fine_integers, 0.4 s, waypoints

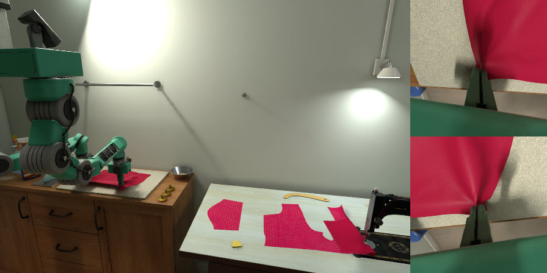R 432 -170 835, 0 0 -100, 12 -99 0, 2. L 442 69 834, 0 -1 -100, -16 -99 1, 2. Base. Camera -673 -912 1448, 94 22 -25, 23 -97 -1
43175,-16988,83496,-31335,-1871,-42,170,44236,6867,83419,31243,-2581,19,199,0,0,0

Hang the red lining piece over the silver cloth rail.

45577,-16987,99192,-31365,-1743,-919,0,46590,7073,99152,31299,-2440,927,414,3,4,1
